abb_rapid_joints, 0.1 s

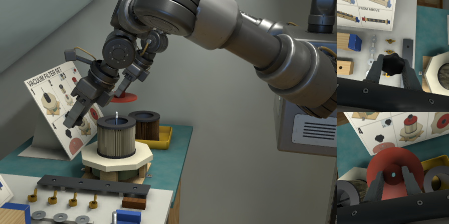R joints 114 24 -111 103 -67 -14 -13, 640 -174 227, 55 1 -83, 2 -100 0, 36. L joints 125 37 -118 112 -64 -9 160, 608 267 265, 55 1 -84, -5 -100 -4, 35. Torso joints 624. Base. Camera 207 1125 575, 19 -94 -29, -98 -21 4
T_ROB_R: MoveAbsJ [113.9,23.8,-111.4,102.7,-66.6,-13.9,-13.3], vmax, fine, tool0;
T_ROB_R: g_MoveTo 36.4;
T_ROB_L: MoveAbsJ [124.6,36.6,-118.4,112.1,-64.2,-9.0,159.8], vmax, fine, tool0;
T_ROB_L: g_MoveTo 35.3;
Set_torso [624.2];
Set_base [0.0,0.0,0.0];

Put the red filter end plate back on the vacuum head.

T_ROB_R: MoveAbsJ [115.4,19.8,-109.1,103.9,-65.7,-11.6,-15.5], vmax, fine, tool0;
T_ROB_R: g_MoveTo 0.0;
T_ROB_L: MoveAbsJ [124.6,36.6,-118.4,112.2,-64.1,-9.0,159.7], vmax, fine, tool0;
T_ROB_L: g_MoveTo 25.5;
